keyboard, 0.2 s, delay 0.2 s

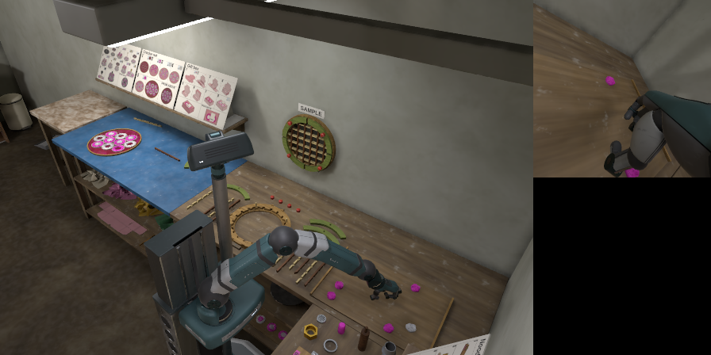R 461 1318 969, 0 100 0, 100 0 10, 29, tips 16 16 107, 16 78 108, 7 43 74. Base. Camera 1393, -1 59 81, 100 1 0

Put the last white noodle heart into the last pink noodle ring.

> d32 f8 s29 e2
